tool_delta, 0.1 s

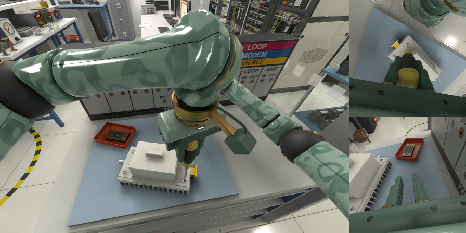R -5 364 407, -86 46 -19, -22 1 98, 20. L 30 275 169, 0 100 0, -91 0 -42, 29. Base. Head -7 44. Camera 491, 0 70 72, 100 0 0

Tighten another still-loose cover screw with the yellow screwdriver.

R500500500 L500501501500501556471 B500500500
